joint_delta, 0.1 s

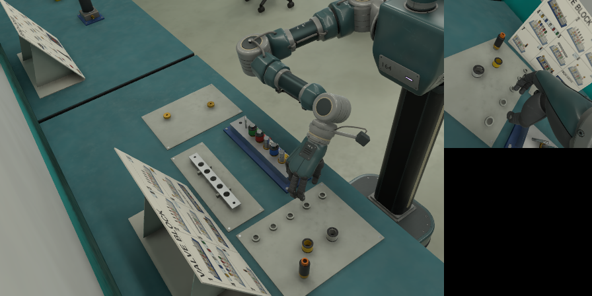R joints 79 22 -89 115 -137 86 -98, 481 83 877, -1 0 -100, 98 20 -1, 48, tips 15 15 124, 24 79 125, 6 78 125, -10 41 66, -21 39 59. Torso joints 629. Base. Camera 957 577 1733, -31 -63 -71, -84 54 -11

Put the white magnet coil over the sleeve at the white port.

R503418490421497477479499t500500500i500500500m500500500r500500500l500500499 B500500500
